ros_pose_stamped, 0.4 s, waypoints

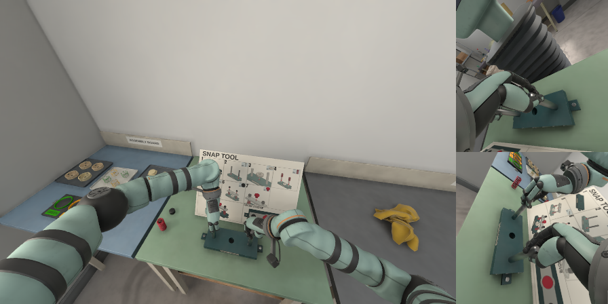R 343 -140 900, 0 1 -100, 81 59 0, 0, tips 1 35 101, 19 38 101, 3 52 105. L 397 -10 902, -1 0 -100, 99 11 -1, 0, tips 24 -36 102, 19 -51 105, 4 -35 100. Base. Camera 114 -18 1453, 78 -12 -61, -15 -99 1
right_pose: {position: {x: 0.3429, y: -0.1396, z: 0.9004}, orientation: {x: -0.452, y: -0.892, z: -0.001, w: 0.003}}
right_gripper: {position: 0.0000}
right_thumb: {thumb_x: 0.0005, thumb_y: 0.0355, thumb_z: 0.1008}
right_index: {index_x: 0.0190, index_y: 0.0379, index_z: 0.1014}
right_middle: {middle_x: 0.0029, middle_y: 0.0519, middle_z: 0.1053}
left_pose: {position: {x: 0.3968, y: -0.0104, z: 0.9017}, orientation: {x: -0.666, y: -0.746, z: 0.004, w: 0.002}}
left_gripper: {position: 0.0000}
left_thumb: {thumb_x: 0.0239, thumb_y: -0.0357, thumb_z: 0.1018}
left_index: {index_x: 0.0190, index_y: -0.0513, index_z: 0.1048}
left_middle: {middle_x: 0.0039, middle_y: -0.0352, middle_z: 0.1003}
base: {forward: 0.0000, left: 0.0000, turn_left: 0.000}

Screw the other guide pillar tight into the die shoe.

right_pose: {position: {x: 0.3429, y: -0.1375, z: 0.9006}, orientation: {x: -0.456, y: -0.890, z: -0.001, w: 0.001}}
right_thumb: {thumb_x: 0.0145, thumb_y: 0.0505, thumb_z: 0.0958}
right_index: {index_x: 0.0171, index_y: 0.0367, index_z: 0.1005}
right_middle: {middle_x: 0.0039, middle_y: 0.0429, middle_z: 0.1023}
left_pose: {position: {x: 0.3963, y: -0.0101, z: 0.9022}, orientation: {x: -0.669, y: -0.743, z: 0.000, w: 0.003}}
left_thumb: {thumb_x: 0.0161, thumb_y: -0.0487, thumb_z: 0.0958}
left_index: {index_x: 0.0171, index_y: -0.0387, index_z: 0.0999}
left_middle: {middle_x: 0.0039, middle_y: -0.0402, middle_z: 0.1023}
base: {forward: 0.0003, left: 0.0002, turn_left: -0.001}
